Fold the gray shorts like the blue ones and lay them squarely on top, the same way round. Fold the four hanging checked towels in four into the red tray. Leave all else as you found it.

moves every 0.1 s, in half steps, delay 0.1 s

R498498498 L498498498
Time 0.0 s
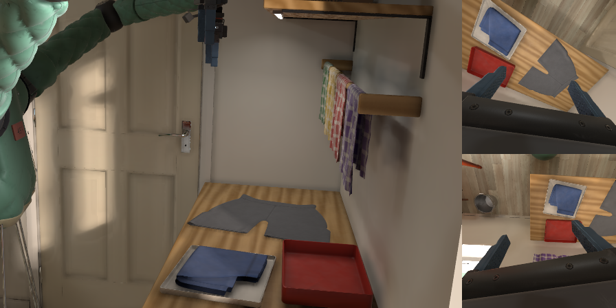C514 R479520570500600500483500598110e424488458 L480542695500600500483500598110e380506771

L498504502500504500500
L497514508500510500496
L498528518500516500500
L498542528500524500497
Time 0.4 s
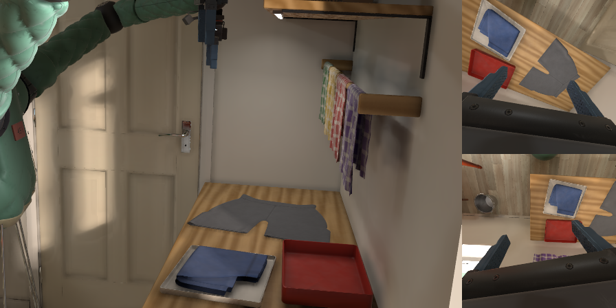C514 R479520570500600500483500598110e424488458 L480544696500600500487500599106e380507771

L499552534500530500500
L499560536500534500497e500538518
L499560536500536500500e497536516
L499560536500536500496e499538516
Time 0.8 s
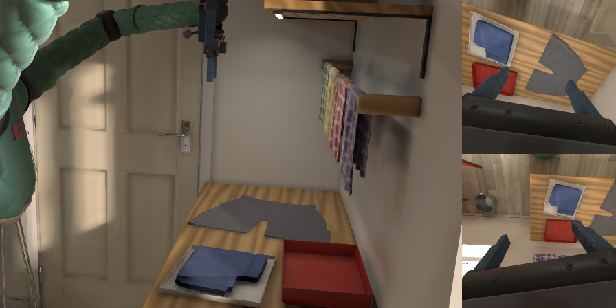C514 R479520571500600500483500598110e424488458 L481556703500600500509500600100e378515776

L499562538500536500500e499542516
L499560536500534498497e499538514
L499560536500534498500
L499560536500536500497
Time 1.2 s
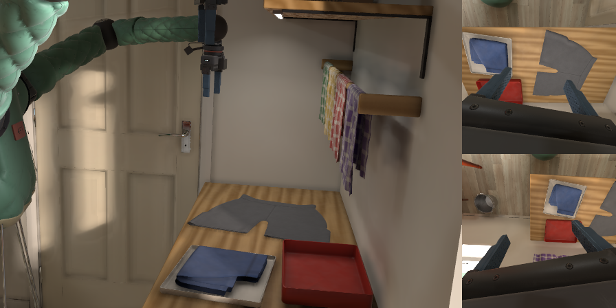C514 R479520570500600500483500598110e424488458 L481570712500600500535500594093e375523780

L499560536500534500500
L501562536502536500497
L501560536502536500500e499528508
L501558536500534500496e501526506
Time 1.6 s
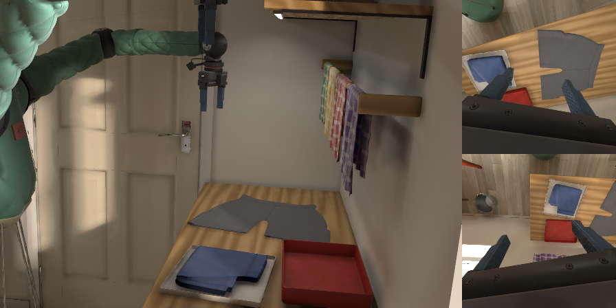C514 R479520571500600500483500598110e424488458 L481583720500600500559500581087e372532784

L499558536500534500500e497528508
L499560534500534498497e501528506
L499560534500534500500
L501560536500536500497
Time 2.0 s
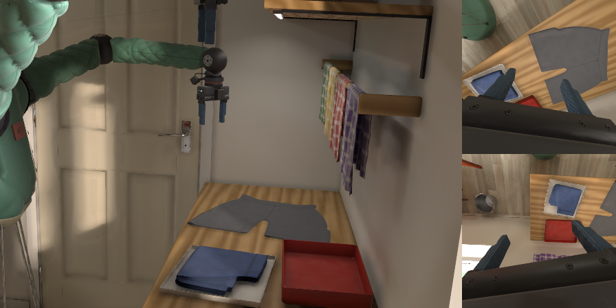C514 R479520571500600500483500598110e424488458 L482597728500600500577500564080e369537786

L501560536500536500500
L499562538502536498497
L499562536502536498500
L499560536500536500497e506520501
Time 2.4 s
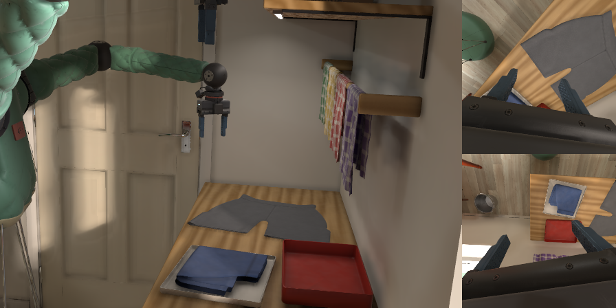C514 R479520571500600500483500598110e424488458 L482610736500600500591500541074e367544788

L501560536500534500500e510516499
L501558536500534500496e512520499
L499560536500534500500e512522499
L499558534500536498497
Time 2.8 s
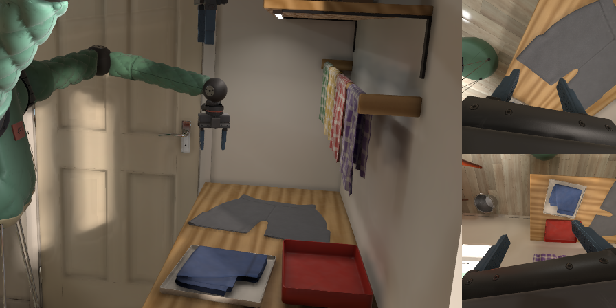C514 R479520571500600500483500598110e424488458 L483624745499600499599501516067e366548789

L499560536502536498500
L501558536502534500497
L501558534500534500500
L501554532500532500500
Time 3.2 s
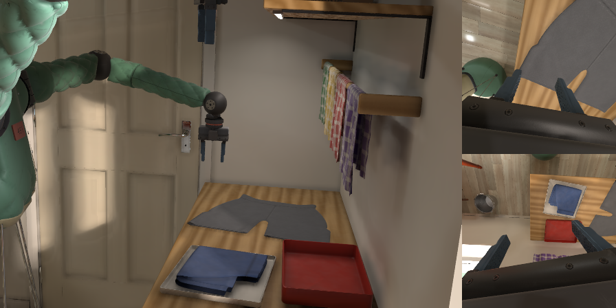C514 R479520571500600500483500598110e424488458 L483637753499600500600501491061e365553790

L498544526500526500500e516514497
L500530518502518498500e520504494
L499516510502512498500e520502494
Le514506497
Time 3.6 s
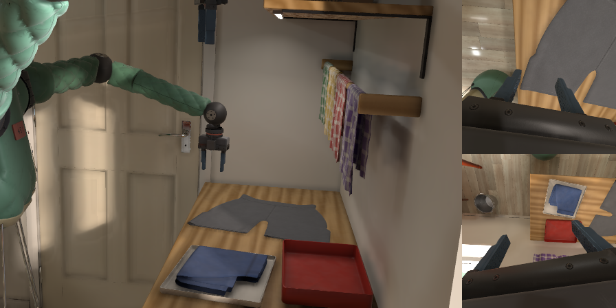C514 R479520571500600500483500598110e424488458 L484647758500600500596500473061e365556790

hold
hold
hold
hold
